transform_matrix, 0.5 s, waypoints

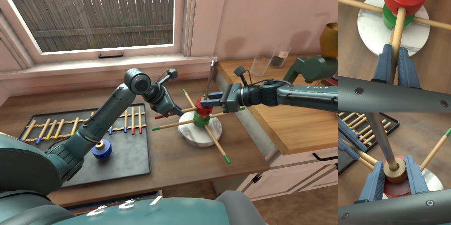R 571 60 174, 10 88 -47, 99 -11 0, 30. L 505 142 147, 41 -49 -77, -78 -63 -1, 11. Base. Head 21 45. Camera 104 29 555, 66 25 -71, 36 -93 0
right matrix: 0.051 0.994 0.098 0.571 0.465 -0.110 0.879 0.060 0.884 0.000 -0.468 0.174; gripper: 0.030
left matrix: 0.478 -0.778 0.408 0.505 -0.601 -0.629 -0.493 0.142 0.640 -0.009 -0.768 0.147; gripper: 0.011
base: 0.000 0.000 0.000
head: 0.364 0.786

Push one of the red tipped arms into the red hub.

right matrix: 0.058 0.995 0.078 0.565 0.472 -0.096 0.876 0.066 0.879 -0.014 -0.476 0.165; gripper: 0.020
left matrix: 0.463 -0.783 0.416 0.521 -0.589 -0.623 -0.515 0.119 0.662 -0.007 -0.750 0.148; gripper: 0.000
head: 0.361 0.785
